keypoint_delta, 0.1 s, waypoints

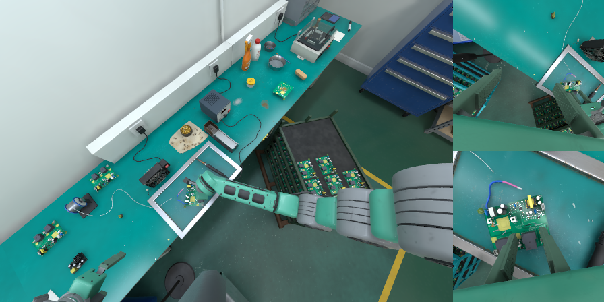R -146 822 100, -32 95 1, 2 0 100, 41. L -366 589 -193, -6 99 13, 36 -10 93, 104. Base. Camera 1601, 0 93 36, 100 0 0

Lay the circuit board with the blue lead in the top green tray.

R500505499499500502501500501 L500500500
